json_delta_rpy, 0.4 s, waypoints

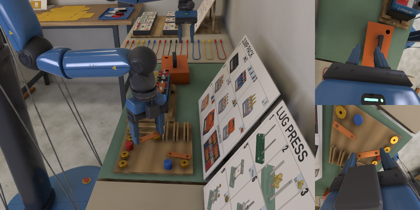R 472 -351 75, 1 0 -100, -85 -53 0, 71. L 636 217 160, -2 -41 -91, -100 4 0, 40. Base. Camera 513 -1028 570, -1 86 -51, 100 -1 -4

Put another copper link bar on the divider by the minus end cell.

{"right": {"position": {"x": 24.5, "y": 151.8, "z": 51.7}, "rotation": {"roll": 0.2, "pitch": 0.2, "yaw": 22.5}, "grip": 0.63}, "left": {"position": {"x": 0.0, "y": 0.5, "z": 0.0}}, "base": {"forward": 0.0, "left": -0.1, "turn_left": 0.0}}
